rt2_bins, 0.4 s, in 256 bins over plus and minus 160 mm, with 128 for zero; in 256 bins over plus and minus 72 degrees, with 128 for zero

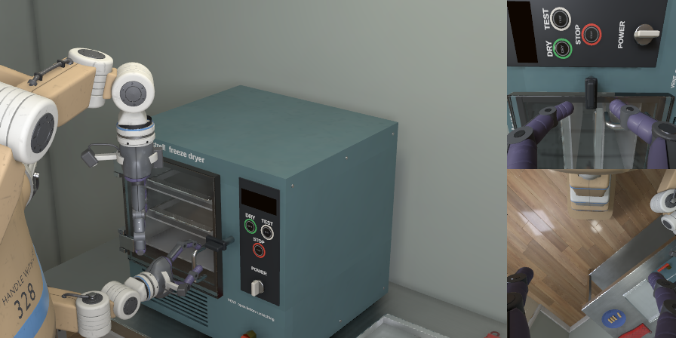R 283 21 1446, 0 0 -100, 0 100 0, 126, tips 0 -74 146, 0 74 147. L 378 480 1130, 71 71 0, 3 -3 -100, 40, tips 0 29 146, 0 -28 147. Camera 353 -1241 2062, 8 92 -38, 100 -9 -1

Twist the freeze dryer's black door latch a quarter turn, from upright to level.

0 128 128 128 128 128 128 0 128 128 128 128 128 128 114 113 128 128 128 128 174 128 128 128 128 128 128
